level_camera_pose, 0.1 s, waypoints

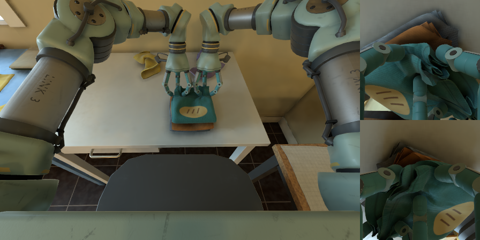R 105 416 440, 0 95 -32, 0 -32 -95, 39, tips 0 -28 146, 24 14 146, -24 14 146. L -10 417 439, 0 95 -32, 0 32 95, 40, tips 0 29 146, 25 -14 146, -24 -14 146. Base. Head 0 54. Camera 1286, 0 82 58, 100 0 0
R526604360500595468500468405039t500500500i500500500m500500500 L498604360500595468500532595040t500500500i500500500m500500500 B500500500 E500500

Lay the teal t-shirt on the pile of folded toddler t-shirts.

R526604361500595469500469405042t500499500i501501500m499501500 L498604361500595469500531595042i501500500m499500500 E500499
